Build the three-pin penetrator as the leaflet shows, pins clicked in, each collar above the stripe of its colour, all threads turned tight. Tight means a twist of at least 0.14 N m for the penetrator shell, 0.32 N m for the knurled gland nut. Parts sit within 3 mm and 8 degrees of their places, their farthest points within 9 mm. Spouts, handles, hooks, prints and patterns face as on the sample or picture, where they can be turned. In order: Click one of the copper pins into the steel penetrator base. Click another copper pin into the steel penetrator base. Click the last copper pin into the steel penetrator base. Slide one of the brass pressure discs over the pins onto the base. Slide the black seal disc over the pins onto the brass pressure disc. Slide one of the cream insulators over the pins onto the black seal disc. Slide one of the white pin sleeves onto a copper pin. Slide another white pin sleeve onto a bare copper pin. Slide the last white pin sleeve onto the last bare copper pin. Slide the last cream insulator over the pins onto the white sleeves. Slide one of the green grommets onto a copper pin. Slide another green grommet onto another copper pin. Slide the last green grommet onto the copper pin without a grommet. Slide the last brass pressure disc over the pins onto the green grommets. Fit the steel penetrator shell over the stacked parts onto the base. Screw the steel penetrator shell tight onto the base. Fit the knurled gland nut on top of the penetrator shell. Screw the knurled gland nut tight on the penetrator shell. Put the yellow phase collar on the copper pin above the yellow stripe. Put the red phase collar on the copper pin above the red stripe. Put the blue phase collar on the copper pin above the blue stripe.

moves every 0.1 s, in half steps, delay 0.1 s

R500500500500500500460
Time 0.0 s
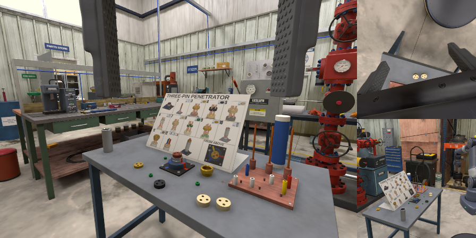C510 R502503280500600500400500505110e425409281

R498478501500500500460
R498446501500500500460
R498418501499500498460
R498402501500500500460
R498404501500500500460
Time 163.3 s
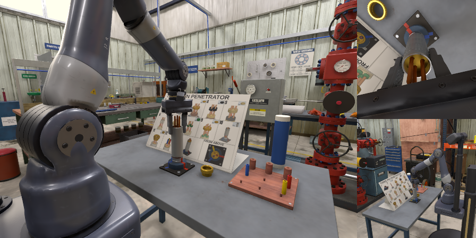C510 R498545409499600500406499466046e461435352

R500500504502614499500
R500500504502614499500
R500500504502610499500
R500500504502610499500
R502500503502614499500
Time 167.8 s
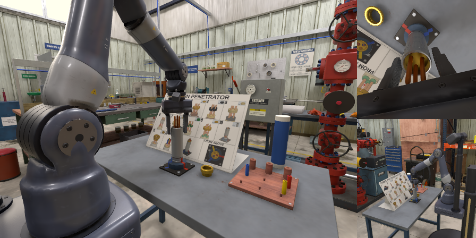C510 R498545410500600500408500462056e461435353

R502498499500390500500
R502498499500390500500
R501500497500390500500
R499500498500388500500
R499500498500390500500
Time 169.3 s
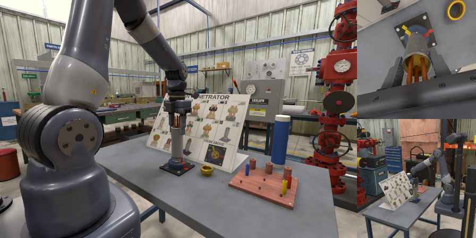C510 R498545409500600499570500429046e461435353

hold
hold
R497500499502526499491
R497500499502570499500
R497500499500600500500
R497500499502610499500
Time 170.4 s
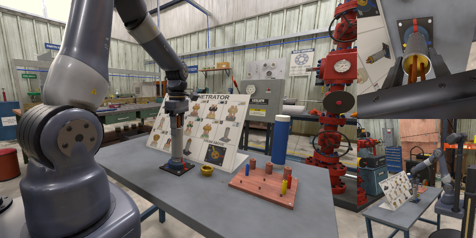C510 R498545409499600500443499418046e461435353

R497500504500610500500
R497500504502612499500
R498500505502612499500
R498500505500612500500
R500500504500612500500
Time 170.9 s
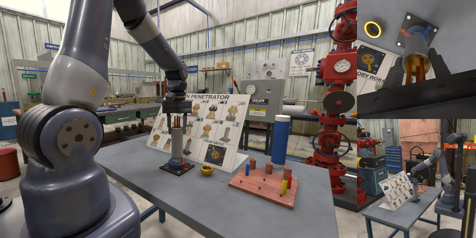C510 R498545409499600500400499508046e461435353

R500500504500612500500
R500500504500612500500
R502500503500612500500
R502500503500612500500
R502500503500612500500
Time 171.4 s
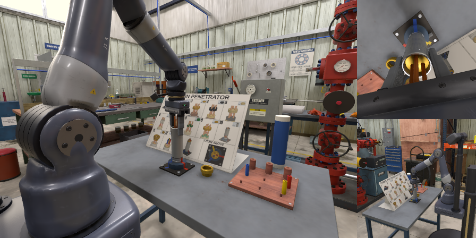C510 R497545409500600500456500590046e461435353

R502500503500612500500
R504500503500610500500
R504500503500610500500
R503500501500612500500
R503500501500614500500
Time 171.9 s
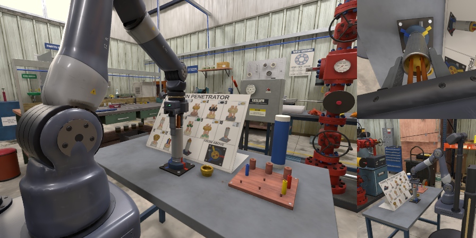C510 R497545409500600500555500583046e461435353

R503500501500612500500
R502500499500610500500
R502500499500610500500
R502500499500612500500
R499500498500586500500
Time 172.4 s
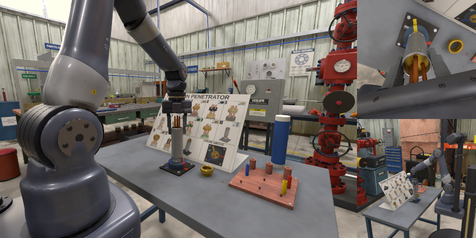C510 R498545410500600500600500494046e461435353

R499500498500544500500
hold
hold
R499500498500500500510
hold
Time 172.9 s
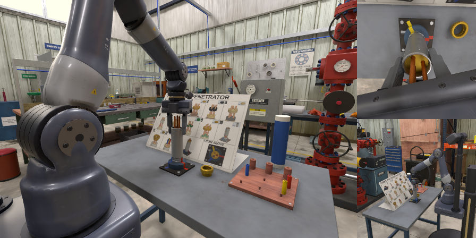C510 R498545410500600500593500465046e461435353

hold
hold
R500498500500492500500
R500498500500456500500
R502498499500416500500
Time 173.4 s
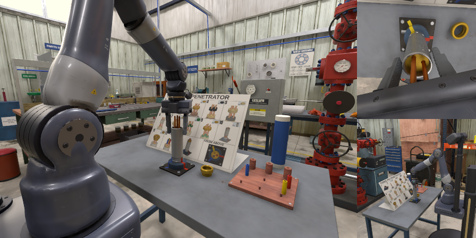C510 R498545410500600499596500471056e461435353

R501500497500398500500
R501500497500394500500
R499500498500394500500
R500498500500396500500
R500498500500396500500
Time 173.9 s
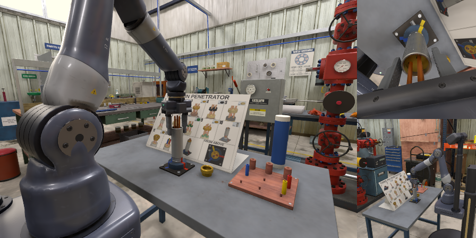C510 R498545409500600500579500561056e461435353

R502498499500394500500
R501500497500396500500
R499500498500396500500
R499500498500394500500
R499498498500394500500
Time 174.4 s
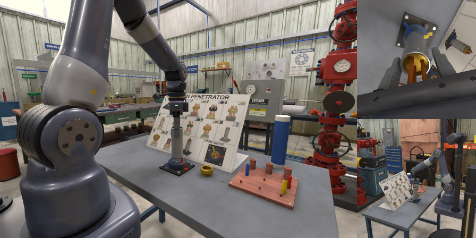C510 R498545410500600500493500600056e461435353

R499498498500394500500
R500500500500396500500
R502500499500394500500
R502498499500396500500
R499498498500396500500
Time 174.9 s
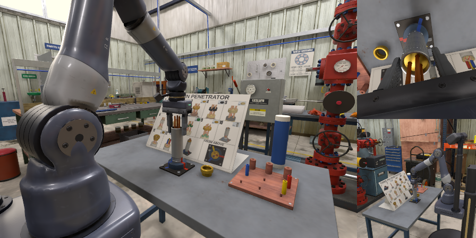C510 R498545410500600501413499549056e461435353

R499500498499396498500
R499500498499396498500
R499500498500402500500
R502500499500438500500
R502500499500476500500
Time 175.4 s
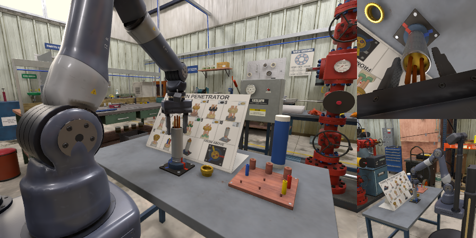C510 R498545410500600500408500460056e461435353

hold
R499498498500500500482
hold
hold
hold
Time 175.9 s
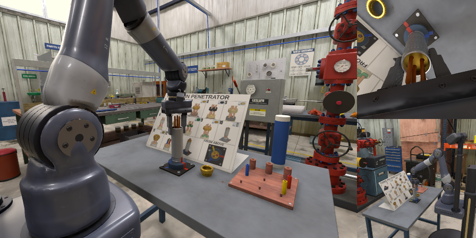C510 R497545409500600500410500456046e461435353

R502500499500506500500
R502500499500536500500
R502500499500568500500
R502500499500582500500
R500500500500586500500
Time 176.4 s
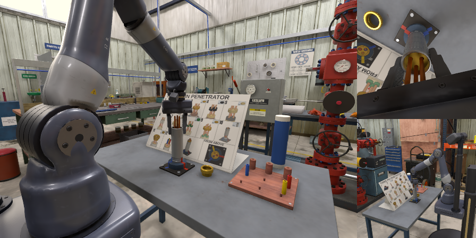C510 R498545410500600500401500488046e461435353

R499500498500592500500
R499500498500596500500
R499500498500594500500
R499500498500580500500
R497500499500548500500
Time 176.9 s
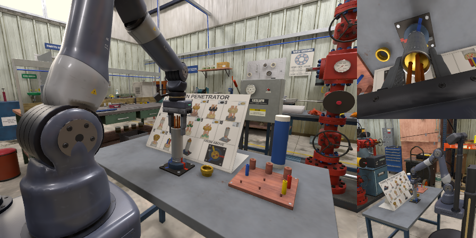C510 R498545409500600500426500567046e461435353

R497500499500518500500
hold
hold
R497500499500538500500
R497500499500576500500
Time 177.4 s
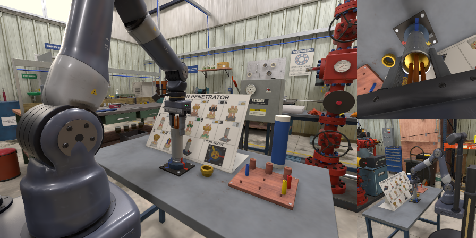C510 R498545409500600500440500580046e461435353

R497500499502594499500
R498500501502598499500
R497498502502594499500
R497498502502582499500
R497498502502550499500
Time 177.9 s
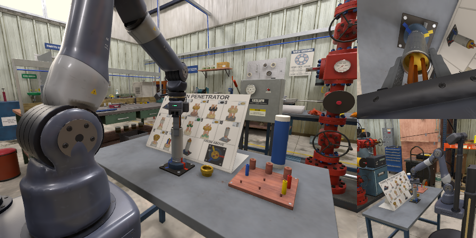C510 R498545409500600500520500598046e461435353

hold
hold
hold
R501498502503508501510
R501498502503508501509
hold
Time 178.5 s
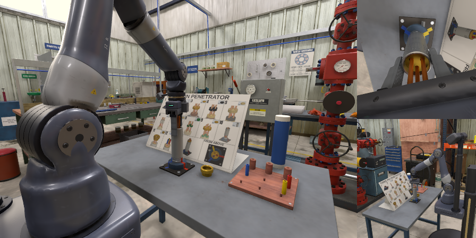C510 R498545409500600500532500595047e461435353

hold
R499494498
R499484498500500500500
R499472498
R499460498
